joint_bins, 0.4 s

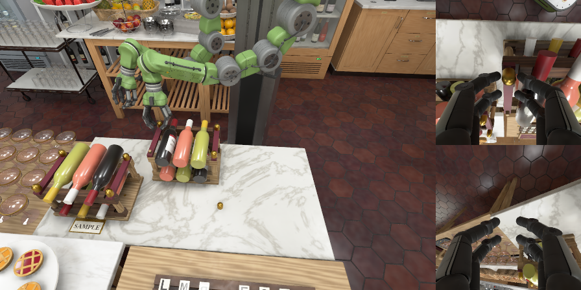R joints 29 -7 42 92 134 129 16, 494 -426 179, 35 -19 -92, 6 98 -18, 27, tips 18 -21 147, 18 21 147, -18 21 147, -18 -21 146. L joints -46 34 28 48 116 131 109, 536 -175 183, 26 13 -96, -43 90 0, 27, tips 18 22 147, 18 -21 147, -18 -19 146, -18 19 146. Torso joints 755. Base. Camera 1026 397 809, -60 -34 -73, -50 87 0

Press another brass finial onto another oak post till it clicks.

128 128 128 128 128 128 128 54 128 128 128 128 128 128 128 128 128 128 128 128 128 129 138 125 118 142 117 34 128 123 128 128 132 128 128 132 128 128 125 128 128 128 128 128
